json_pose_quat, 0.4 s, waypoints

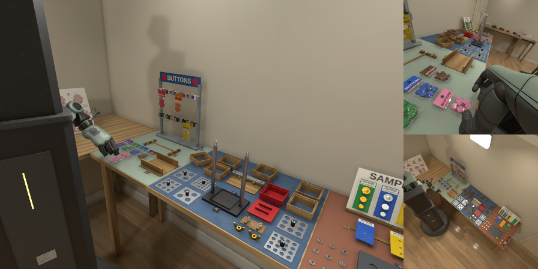R 215 -329 47, 8 -33 -94, -97 -23 0, 33, tips 21 20 133, 21 92 135, 8 53 90, -13 48 80. Base. Camera -827 -32 552, 72 -60 -36, -63 -78 4
{"arm": {"position": [0.215, -0.329, 0.047], "rotation": [0.108, 0.774, -0.609, 0.137], "gripper": 0.033, "thumb": [0.021, 0.020, 0.133], "index": [0.021, 0.092, 0.135], "middle": [0.008, 0.053, 0.090], "ring": [-0.013, 0.048, 0.080]}, "base": [0.000, 0.000, 0.000]}

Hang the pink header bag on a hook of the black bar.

{"arm": {"position": [0.218, -0.347, 0.004], "rotation": [0.001, 0.790, -0.614, 0.000], "ring": [-0.014, 0.048, 0.080]}}
